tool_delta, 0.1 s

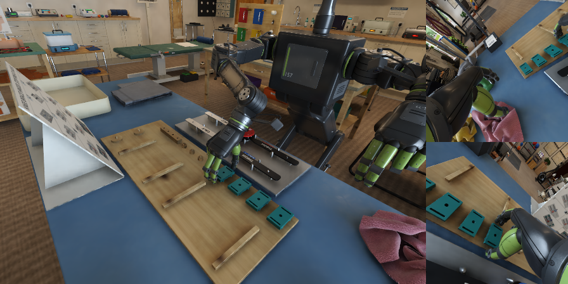R 48 414 476, -1 100 1, -75 0 -66, 71, tips 15 4 124, 24 90 125, 6 90 125, -10 40 66, -21 39 60. L 327 260 323, 1 100 0, 75 0 66, 71, tips 15 -4 125, 24 -89 125, 6 -90 126, -10 -40 66, -21 -39 60. Base. Camera 440, 2 55 84, 100 -4 0

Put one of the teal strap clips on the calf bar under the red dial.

R500500501500501500499t500500499i500500500m500500500r500500500l500500500 L500500500t500500500i500500500m500501500r500501500l501500500 B500500500
